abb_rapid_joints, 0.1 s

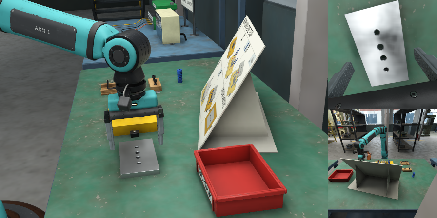R joints 51 2 103 0 75 -118, 445 -479 47, 0 0 -100, -92 40 0, 106. Camera 99 -1221 465, 46 80 -38, 85 -52 -6
MoveAbsJ [51.2,2.4,102.7,-0.1,74.7,-117.7], vmax, fine, tool0;
g_MoveTo 106.0;

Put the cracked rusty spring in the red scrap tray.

MoveAbsJ [48.9,0.1,100.0,-0.1,79.8,-115.4], vmax, fine, tool0;
g_MoveTo 66.0;
